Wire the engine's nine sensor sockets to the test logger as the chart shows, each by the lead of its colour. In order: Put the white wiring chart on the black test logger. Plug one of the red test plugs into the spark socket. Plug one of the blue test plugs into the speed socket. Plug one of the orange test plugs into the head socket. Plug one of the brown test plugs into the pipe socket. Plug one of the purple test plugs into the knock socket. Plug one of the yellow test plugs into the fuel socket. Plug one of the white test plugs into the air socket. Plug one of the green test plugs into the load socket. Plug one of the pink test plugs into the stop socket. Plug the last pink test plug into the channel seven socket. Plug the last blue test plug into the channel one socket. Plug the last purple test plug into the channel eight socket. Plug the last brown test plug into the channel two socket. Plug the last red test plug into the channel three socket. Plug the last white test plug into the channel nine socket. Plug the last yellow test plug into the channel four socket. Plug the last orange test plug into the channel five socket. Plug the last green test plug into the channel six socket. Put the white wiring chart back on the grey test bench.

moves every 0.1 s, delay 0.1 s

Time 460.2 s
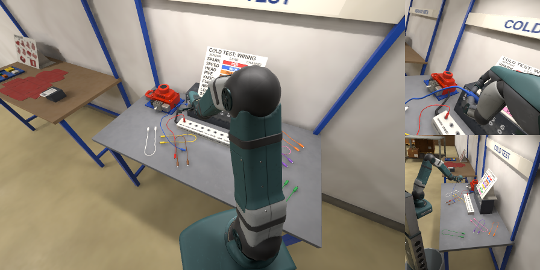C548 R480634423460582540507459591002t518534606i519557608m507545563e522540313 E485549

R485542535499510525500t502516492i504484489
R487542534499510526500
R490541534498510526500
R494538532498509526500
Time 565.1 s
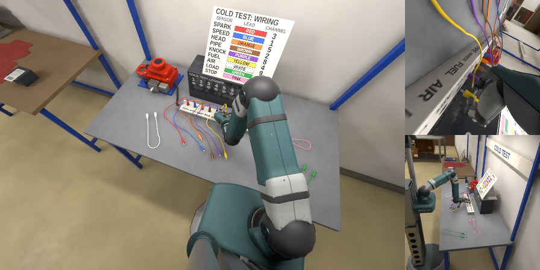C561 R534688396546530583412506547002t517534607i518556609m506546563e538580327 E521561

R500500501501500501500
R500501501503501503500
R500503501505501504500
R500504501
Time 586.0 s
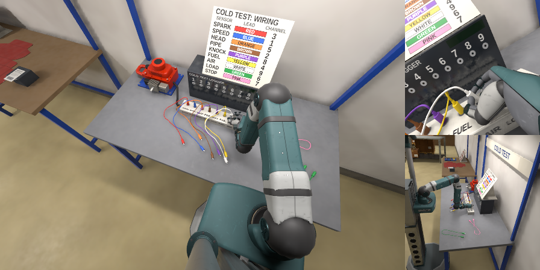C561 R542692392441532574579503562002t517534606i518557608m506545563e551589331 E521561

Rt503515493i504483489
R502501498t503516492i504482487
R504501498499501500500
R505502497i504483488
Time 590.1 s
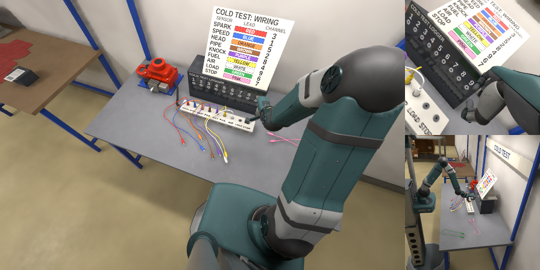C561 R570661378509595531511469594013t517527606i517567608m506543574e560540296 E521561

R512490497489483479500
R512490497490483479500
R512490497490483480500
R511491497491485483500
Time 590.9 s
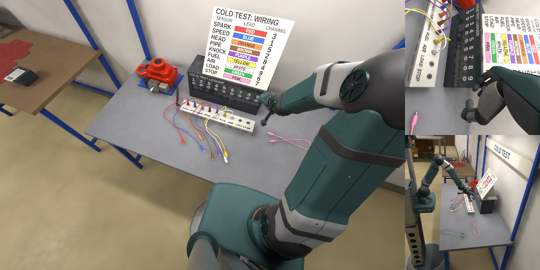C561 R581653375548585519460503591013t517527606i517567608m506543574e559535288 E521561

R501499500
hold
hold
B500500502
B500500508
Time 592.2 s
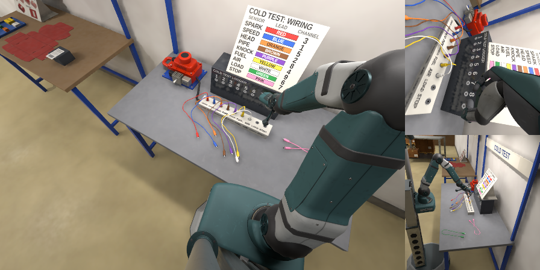C561 R581653375550585519457505590013t517527606i517567608m506543574e559535287 E521561

B500500573
B500500577
B500500580
B500500582
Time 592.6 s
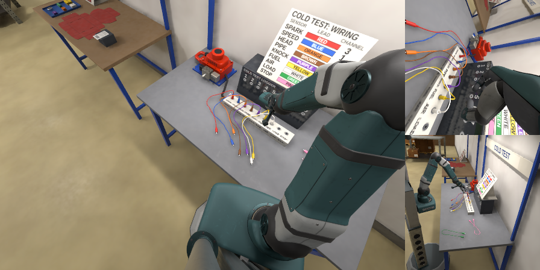C561 R581653375550585519457505590013t517527606i517567608m506543574e559535287 E521561

B500500583
B500500584
B500500584
B500500581
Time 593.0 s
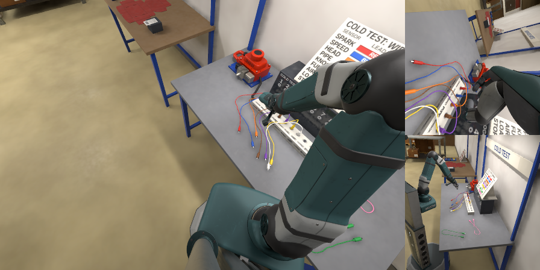C561 R581653375550585519457505590013t517527606i517567608m506543574e559535287 E521561

B500500577
B500500575
B500500570
B500500564
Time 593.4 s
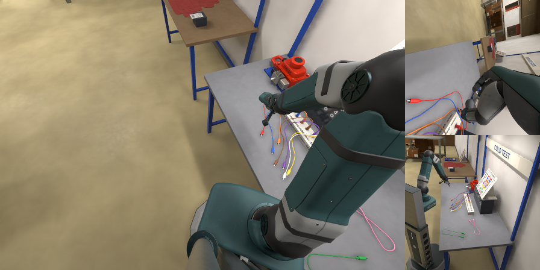C561 R581653375550585519457505590013t517527606i517567608m506543574e558535288 E521561

B500500558
B500500552
B500500544
R500500500 B500500537
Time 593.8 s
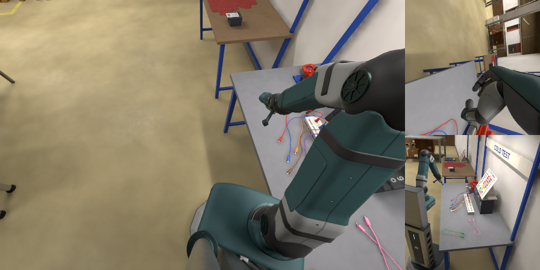C561 R581653375550585519457505590013t517527606i517567608m506543574e559535287 E521561

B500500528
R501500500 B500500520
B500500511
R501500500 B498500504
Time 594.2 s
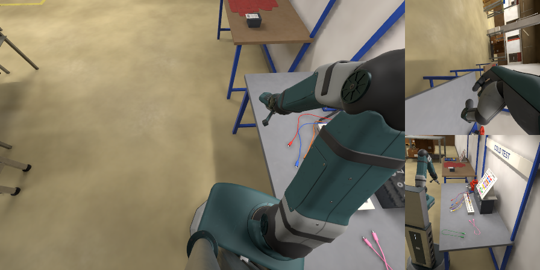C561 R581653375550585519457505590013t517527606i517567608m506543574e559535287 E521561

B491500500
B481500499
B471500499
B461500499
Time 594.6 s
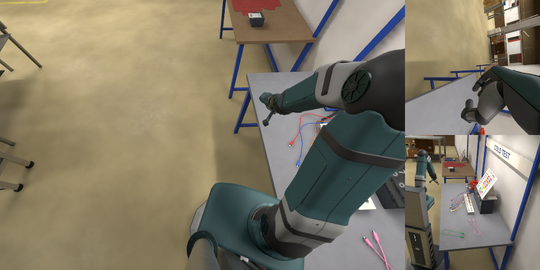C561 R581653374550585518457506590013t517527606i517567608m506543574e559535287 E521561

B453500499
B445500500
B439500500
B435500500
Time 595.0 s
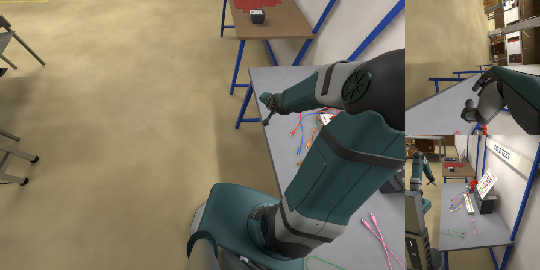C561 R581653375550585518457506590013t517527606i517567608m506543574e559535287 E521561

B433500500
R500500500 B431500500
B432500499
B434500499
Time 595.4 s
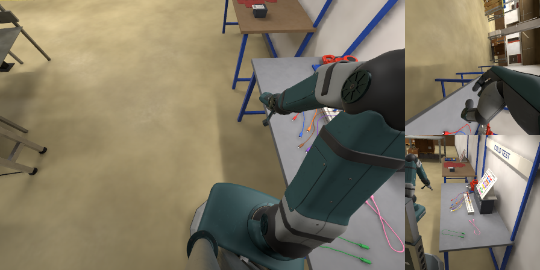C561 R581653375550585519457506590013t517527606i517567608m506543574e559535287 E521561

B439500500
B445500500
B452500500
B460500500
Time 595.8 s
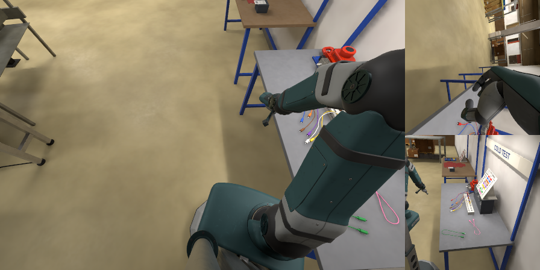C561 R581652375550584519457505590013t517527606i517567608m506543574e560535288 E521561

B470500500
B481500500
B491500499
B498500495
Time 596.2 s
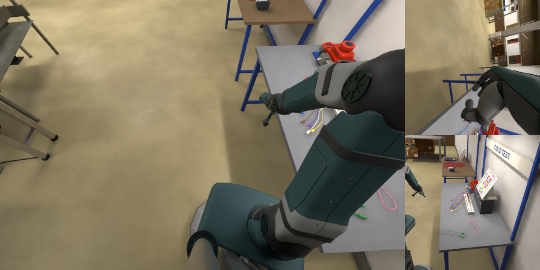C561 R581652375550584519457505590013t517527606i517567608m506543574e560535288 E521561

B500500487
B500500475
R501500499 B500500463
B500500453
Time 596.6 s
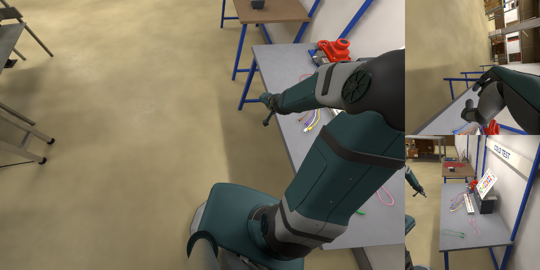C561 R582653375550584519457506590013t517527606i517567608m506543574e560535287 E521561

R501500500 B500500444
B500500437
B501500431
R501500500 B500500426
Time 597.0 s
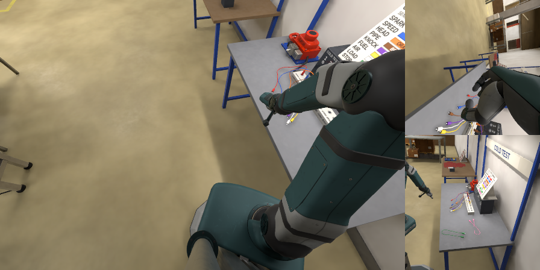C561 R582653374550584518457506590013t517527606i517567608m506543574e560535287 E521561

B500500422
B500500419
B500500420
B500500423
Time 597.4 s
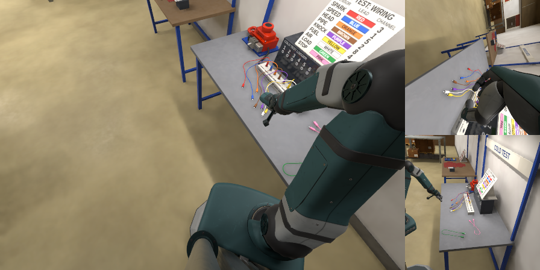C561 R582653375550584518458506590013t517527606i517567608m506543574e560535287 E521561

B500500427
B500500431
B500500437
B500500446
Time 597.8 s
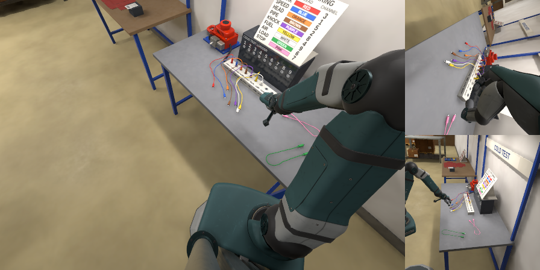C561 R582653375550584518457506590013t517527606i517567608m506543574e559535287 E521561

R500500500 B500500456
B500500466
B500500476
R499500500 B500500488
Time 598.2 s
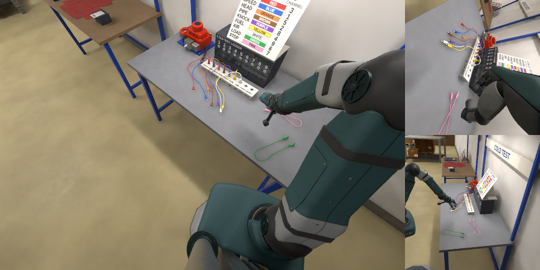C561 R582653375550584518457506590013t517527606i517567608m506543574e559535287 E521561

hold
hold
hold
B500500500
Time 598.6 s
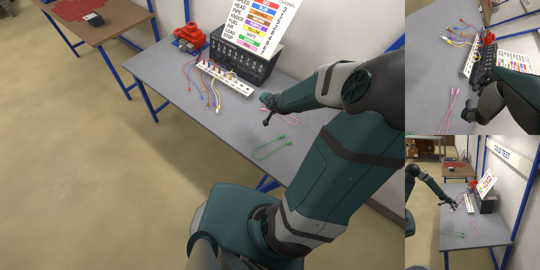C561 R581653375550584519457505590013t517527606i517567608m506543574e560535287 E521561

R500500500 E498490
E491468
E483442
E479429
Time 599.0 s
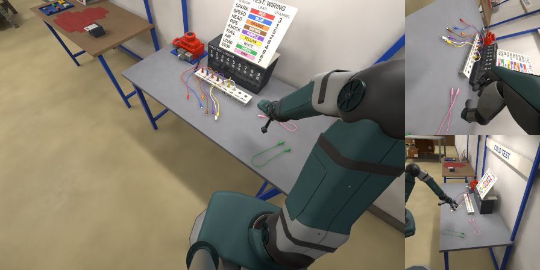C557 R579654375550585520456505589013t517527606i517567608m506543574e558536287 E520557

E482438
hold
hold
hold
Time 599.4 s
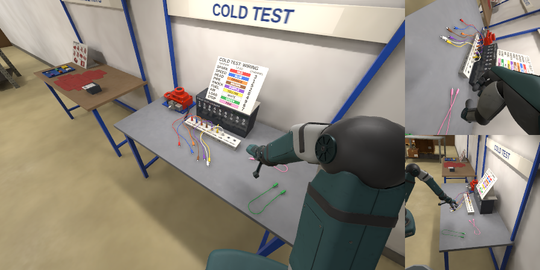C543 R568658376548585523449505586013t517527606i517567608m506543574e555540287 E516544

hold
hold
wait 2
R505504499500502501500
R511508498500504501500
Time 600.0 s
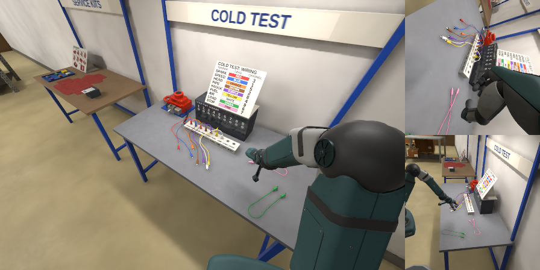C543 R568658376548585523449505586013t517527606i517567608m506543574e554540288 E515543

R520514497500507502500
R528520495501510503500
R536527493501513504500
R543531491501515505500
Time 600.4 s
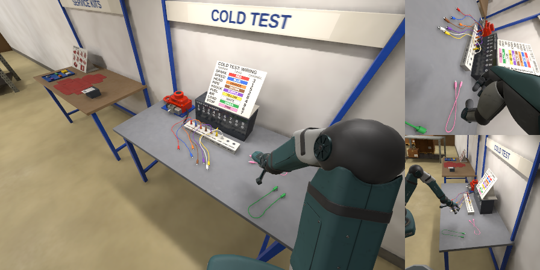C543 R577665375547586518460503591013t517527606i517567608m506543574e558543292 E515543

R546533491501516505500
R547534490502516505500
R546533490502516505500
R542531491502514504500
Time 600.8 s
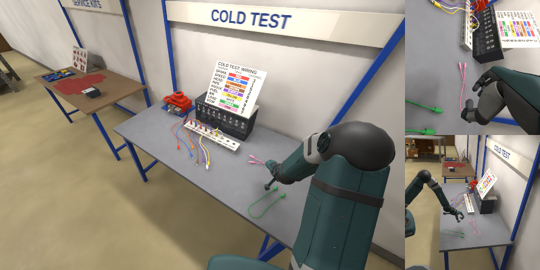C543 R596680371543590509482499598013t517527606i517567608m506543574e567551301 E515543

R527530494501509503500
R512529497501504501500
R504525498
R501519499
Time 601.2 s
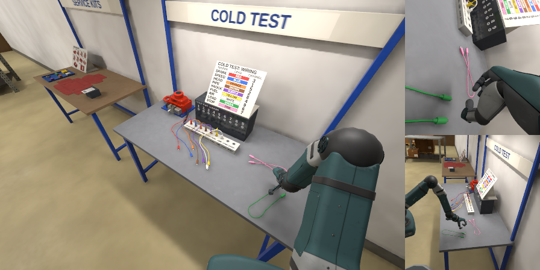C543 R605693369540591505494497600013t517527606i517567608m506543574e576561308 E515543

R500510499
hold
hold
R500507500500496496500
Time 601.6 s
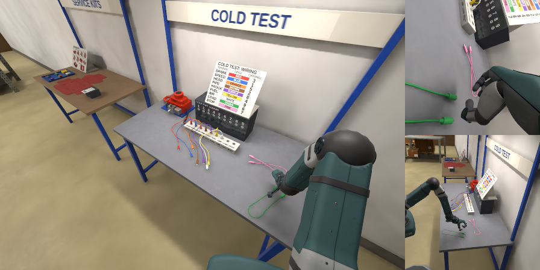C543 R605696368541591506494497600013t517527606i517567608m506543574e578565311 E515543

R500515501501493492500
R500521501502491490500
R500523500502491489500
R499524499502492490500
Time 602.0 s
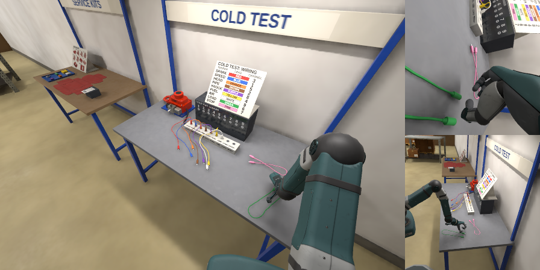C543 R606703369550586512483496599013t517527606i517567608m506543574e579570314 E515543

R499524500501494492500
R500521500501496495500
R500515500
R499508499500500500500
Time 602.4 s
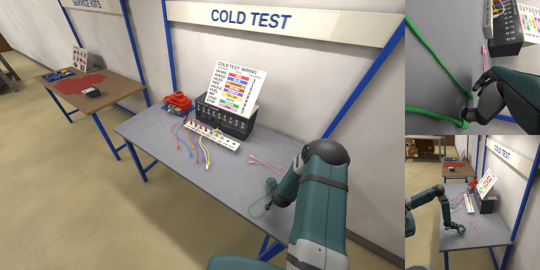C543 R606712369557580517475497597013t517527606i517567608m506543574e581580320 E515543

R499503500
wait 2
Rt501504500i500495500
hold
Rt501504500i501495500
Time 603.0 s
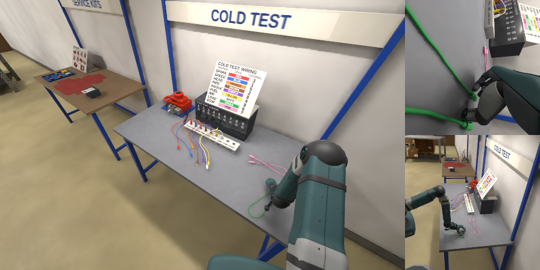C543 R606713369557580517475497597012t516528606i517566608m506543574e581582321 E515543

Ri501495500
Rt501502500i501495500
Ri500495500
Rt500503500i500495500
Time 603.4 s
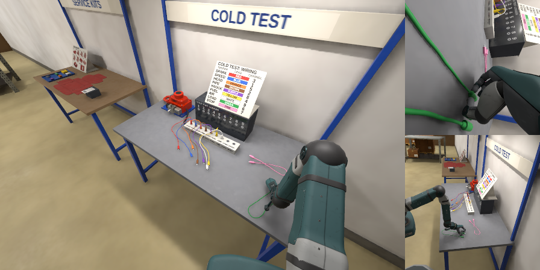C543 R606713369557580517475497597005t517532606i518561608m506543574e581582321 E515543

Rt500501499i500497498
Rt501508496i502492495m500500497
R501501499t502514492i503487491
R501499500t502515493i503486492m500500497
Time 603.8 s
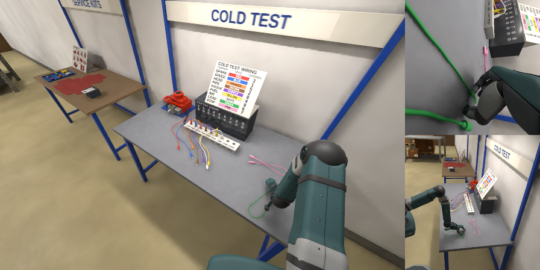C543 R606713369557580517475497597003t517533605i518558607m506543573e581582321 E515543

R500496500t501516492i503484491m500500497
R500494500t501512494i503487493m500500497
R500491500t500508496i502491495m500500497
R500488500t500506497i502492496m500500497
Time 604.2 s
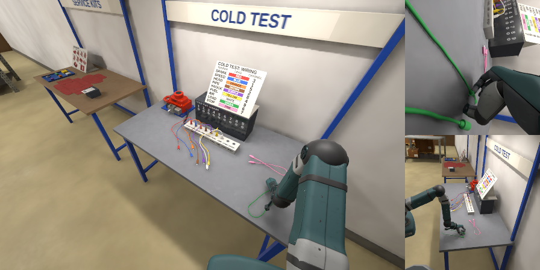C543 R606712369557580517475497597002t518534606i518558608m506543569e581581320 E515543

R500486500m500500497
R500487500m500500497
R500492500
Rm500501498
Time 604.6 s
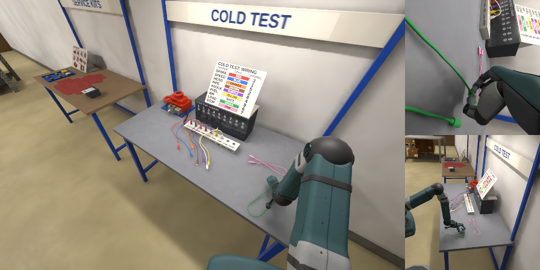C543 R606707369557580517475497597002t518534606i519558608m507544566e580576318 E515543

hold
hold
R501487500
R502472499499501501500
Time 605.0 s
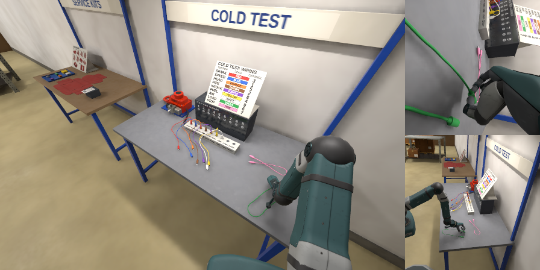C543 R606706369557580517475497597002t518534606i519558608m506544564e579576317 E515543

R504456497497505506500
R508445494495510512500
R513436492493516517500t500508496i501491494m500501499
R516430490492520520500t501510495i501489493
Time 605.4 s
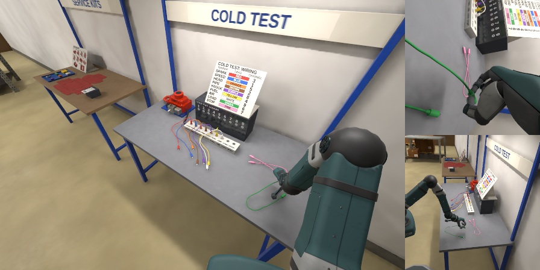C543 R608686367549587507486500599002t518534606i519558608m506545564e576560307 E515543

R517427488494522519500t501511494i502488492
R518428486497523517500t502513493i503486491
R521428486500524515500t501514492i502485490
R521429485503525513500t502514493i499485490
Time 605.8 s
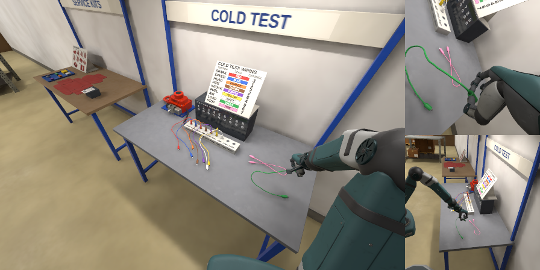C543 R613656362523597490517506598002t517535605i521557608m506545563e570542285 E515543

R521431485506524510500
R521434485508522508500
R520440485509520506500
R518446486510518505500
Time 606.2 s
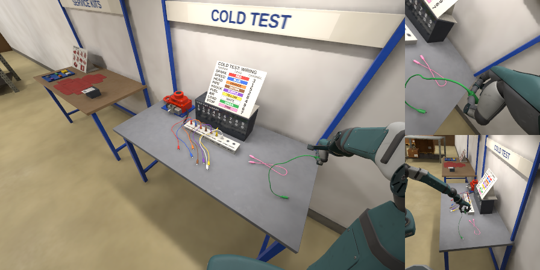C543 R621627356506600496548501588002t517535605i519557608m506545563e563534268 E515543

R516452488509516504500
R514458489508514503500
R508464492508511502500t502511495i502488492
R502469496507508502500t501506497i501492495m500500499
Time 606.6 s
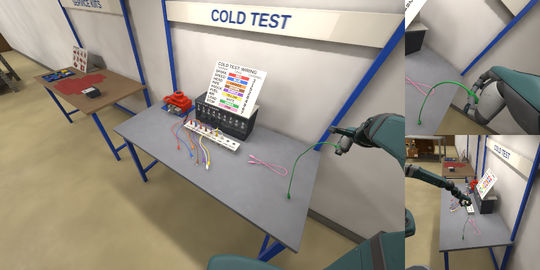C543 R626608352501600509567493574002t518535605i519557608m506545563e557532258 E515543

R494476500506504501500t501505498i501493496
R488482504506501500500
R480490509505497499500
R473497514503494498500
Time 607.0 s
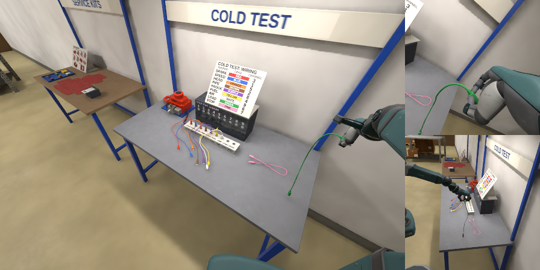C543 R623598352501598518570487570002t518534606i518558608m506545562e553531252 E515543

R466501518503492498500
R460502520504490498500t501506497i502492495m500500501
R454501522505489498500
R450500524505488498500t501508496i502490494
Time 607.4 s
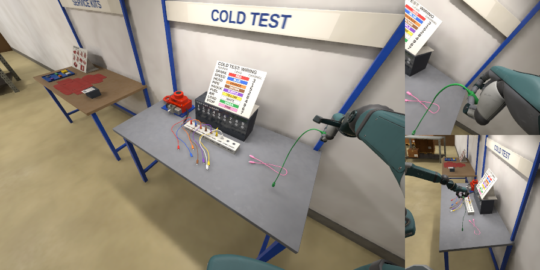C543 R608598360502597523560481577002t518534606i519557608m506545562e551531249 E515543

R444501528506486498500t501510495i502489493
R440502530507485498500t501511495i502487492
R442502529507486498500t501513494i500486491
R445501527506487499500t502514493i500485490
